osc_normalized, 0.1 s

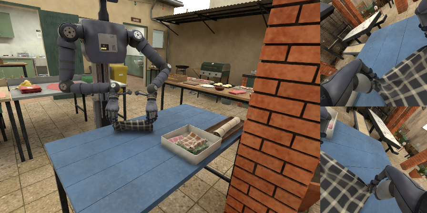R 353 -54 99, 3 -3 -100, 89 -46 4, 0, tips 16 42 123, 22 49 125, 8 51 126, -13 46 122, -28 49 109. L 459 128 97, 6 -4 -100, -84 54 -7, 0, tips 14 -38 125, 22 -50 126, 2 -48 126, -13 -47 122, -27 -49 109. Base. Camera 1284 -370 529, -77 55 -32, 56 82 4

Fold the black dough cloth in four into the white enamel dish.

[0.044, -0.025, -0.041, -0.002, -0.006, 0.000, 1.00, 0.000, 0.000, 0.000, 0.000, 0.000, 0.000, 0.000, 0.000, 0.000, 0.000, 0.000, 0.000, 0.000, 0.000, 0.000, 0.045, -0.026, -0.038, 0.000, 0.000, 0.000, 1.00, 0.000, 0.000, 0.000, 0.000, 0.000, 0.000, 0.000, 0.000, 0.000, 0.000, 0.000, 0.000, 0.000, 0.000, 0.000, 0.000, 0.000, 0.000]
